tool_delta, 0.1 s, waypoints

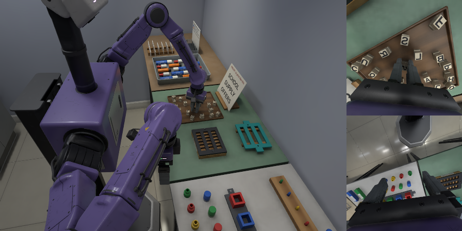R -22 583 388, 0 100 0, -3 0 100, 94. L 126 791 890, 0 100 0, -90 0 44, 17. Base. Camera 819, 1 69 73, 100 -1 0

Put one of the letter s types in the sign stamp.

R500500500 L503498466500500500494 B500500501
